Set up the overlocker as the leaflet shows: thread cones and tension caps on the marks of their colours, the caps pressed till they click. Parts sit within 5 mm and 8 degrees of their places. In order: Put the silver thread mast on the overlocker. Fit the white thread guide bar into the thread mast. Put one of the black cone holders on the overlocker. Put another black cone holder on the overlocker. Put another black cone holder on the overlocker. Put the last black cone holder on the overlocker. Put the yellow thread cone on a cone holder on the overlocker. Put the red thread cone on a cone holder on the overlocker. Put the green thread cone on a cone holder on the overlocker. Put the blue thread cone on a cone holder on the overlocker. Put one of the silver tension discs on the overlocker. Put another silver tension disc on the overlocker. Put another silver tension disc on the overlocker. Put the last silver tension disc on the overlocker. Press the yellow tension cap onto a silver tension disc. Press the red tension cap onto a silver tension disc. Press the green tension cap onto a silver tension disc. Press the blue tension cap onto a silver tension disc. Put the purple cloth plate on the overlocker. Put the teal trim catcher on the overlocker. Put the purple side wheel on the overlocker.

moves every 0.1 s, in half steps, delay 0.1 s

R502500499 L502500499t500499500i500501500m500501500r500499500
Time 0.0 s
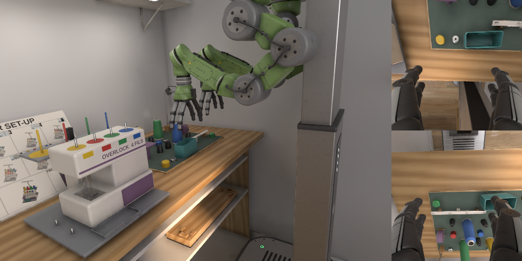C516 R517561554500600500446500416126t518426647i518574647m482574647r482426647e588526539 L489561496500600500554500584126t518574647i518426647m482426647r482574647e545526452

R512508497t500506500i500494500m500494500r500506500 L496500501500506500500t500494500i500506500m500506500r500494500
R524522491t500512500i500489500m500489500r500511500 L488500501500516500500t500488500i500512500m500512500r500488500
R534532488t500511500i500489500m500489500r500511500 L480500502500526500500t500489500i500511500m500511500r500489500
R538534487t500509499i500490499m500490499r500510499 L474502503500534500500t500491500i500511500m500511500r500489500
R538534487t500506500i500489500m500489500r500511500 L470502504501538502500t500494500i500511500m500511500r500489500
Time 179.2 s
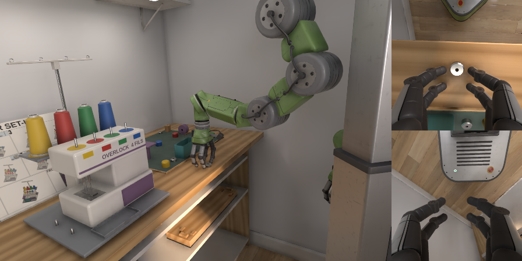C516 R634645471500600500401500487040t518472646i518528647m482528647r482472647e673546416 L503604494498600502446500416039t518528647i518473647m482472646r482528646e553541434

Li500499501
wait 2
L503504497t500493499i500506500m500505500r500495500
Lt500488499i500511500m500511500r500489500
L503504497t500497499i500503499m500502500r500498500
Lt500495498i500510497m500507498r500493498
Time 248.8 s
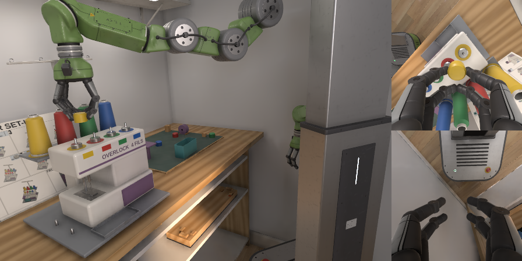C516 R622636544500600500405500468040t518472646i518528647m482528647r482472647e669532500 L419533417500600501403500474026t518521646i518479646m482495641r482506642e489480450

L487516477498492501500
L496516493
hold
L501504502
hold
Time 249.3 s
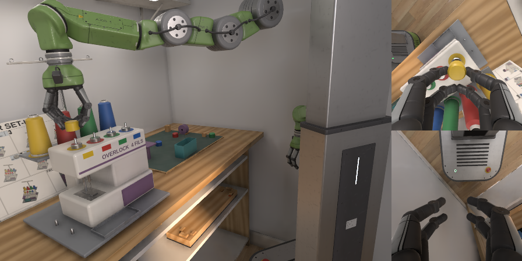C516 R622636544500600500405500468040t518472646i518528647m482528647r482472647e669532500 L417535413500600500404500471026t518521646i518479646m482495641r482506642e486478448

hold
hold
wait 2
L505498505
hold
hold
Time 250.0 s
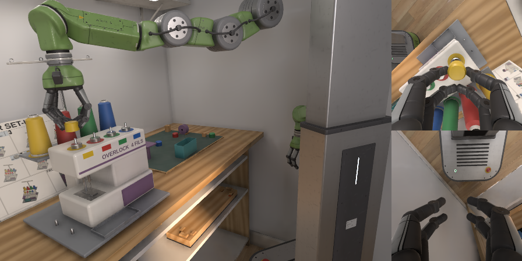C516 R622636544500600500405500468040t518472646i518528647m482528647r482472647e669532500 L417536414500600500404500471026t518521646i518479646m482495641r482506642e487479448

hold
hold
L504508501
L504518501
L504524501
L502520501
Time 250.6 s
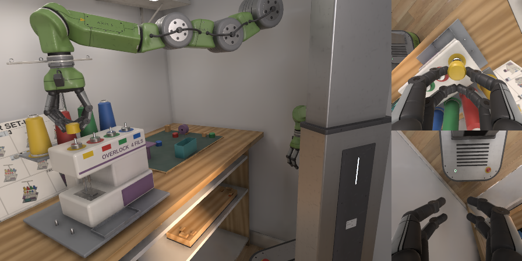C516 R622636544500600500405500468040t518472646i518528647m482528647r482472647e669532500 L418538414500600500404500471026t518521646i518479646m482495641r482506642e487481448

L502516501
L502514501
L502514501
L503514503
L505516503
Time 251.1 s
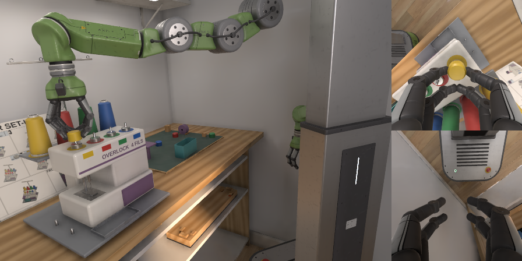C516 R622636544500600500405500468040t518472646i518528647m482528647r482472647e669532500 L417543414500600500404500471026t518521646i518479646m482495641r482506642e487483448

L502516501
L502518501
L505520503
L505522503
L502518501t500481492i500528489m500511495r500489494
